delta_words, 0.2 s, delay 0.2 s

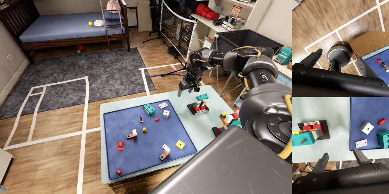R 257 626 645, -6 99 13, -91 0 -42, 76. L -460 479 30, 1 100 0, 47 -1 89, 110. Base. Camera 778, 0 72 70, 100 0 0

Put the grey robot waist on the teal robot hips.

R left 92 down 67 away 5 tipaway 4 ccw 4 tipleft 2 L right 0
